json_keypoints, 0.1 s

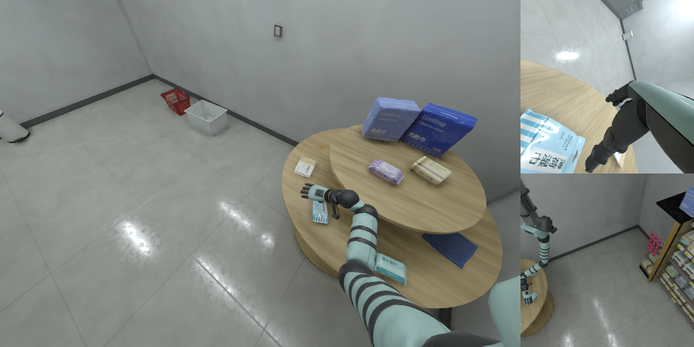R -80 -538 121, -21 -45 -87, 94 -34 -5, 96, tips 15 -12 123, 26 104 125, 5 106 125, -16 106 122, -40 102 103. Base. Head -90 52. Camera 200 -75 917, 0 -62 -79, -100 0 0
{"arm": {"points": [-55.3, -483.7, 225.4, -134.9, -518.1, 124.2, -26.0, -557.5, 118.4], "thumb": [14.9, -11.8, 123.1], "index": [25.7, 103.6, 125.1], "middle": [5.0, 106.4, 125.2], "ring": [-16.1, 106.5, 121.9], "little": [-39.8, 102.2, 102.9]}, "base": [0.0, 0.0, 0.000], "head": [-1.569, 0.907]}

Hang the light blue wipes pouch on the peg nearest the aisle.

{"arm": {"points": [-86.7, -458.7, 212.8, -159.7, -483.7, 104.1, -51.7, -525.7, 103.0], "thumb": [15.0, -11.9, 123.4], "index": [25.8, 105.7, 124.8], "middle": [5.0, 106.5, 125.2], "ring": [-15.9, 106.5, 121.9], "little": [-40.2, 102.6, 103.5]}, "base": [0.0, 0.1, 0.000], "head": [-1.568, 0.907]}
